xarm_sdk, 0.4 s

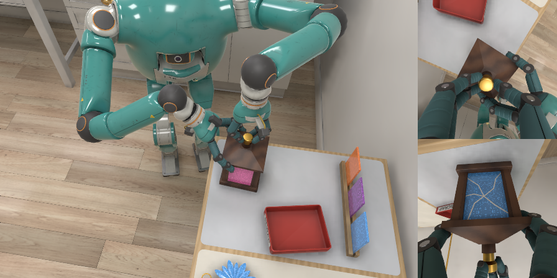R 534 101 905, 29 66 -69, -91 41 1, 110, tips 0 -65 145, 12 60 146, -12 64 147. L 548 127 973, 1 1 -100, 8 -100 -1, 17, tips 0 17 145, 12 -17 146, -12 -17 146. Base. Camera 1018 -67 1691, -55 11 -83, 17 98 1
right.set_servo_cartesian([534.4, 101.1, 904.9, 179.6, 46.2, -114.3])
right.set_gripper_position(740)
right.move_thumb(0.0, -65.0, 145.5)
right.move_index(11.5, 60.1, 146.3)
right.move_middle(-11.5, 63.7, 146.9)
left.set_servo_cartesian([548.4, 127.2, 973.5, -179.5, -0.3, 4.4])
left.set_gripper_position(114)
left.move_thumb(0.0, 17.2, 144.9)
left.move_index(11.5, -16.7, 146.4)
left.move_middle(-11.5, -17.0, 146.4)
base.move(0.0, 0.0, 0.0)

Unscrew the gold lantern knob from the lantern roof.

right.set_servo_cartesian([534.4, 101.2, 904.9, 179.8, 46.3, -114.1])
right.set_gripper_position(639)
right.move_thumb(0.0, -31.2, 147.3)
right.move_index(11.5, 37.5, 148.7)
right.move_middle(-11.5, 34.1, 148.8)
left.set_servo_cartesian([550.7, 127.7, 973.6, -180.4, -0.3, 59.1])
left.set_gripper_position(14)
left.move_thumb(0.0, -11.0, 130.3)
left.move_index(11.5, 5.2, 137.3)
left.move_middle(-11.5, 5.9, 136.5)
base.move(0.1, -0.1, 0.0)
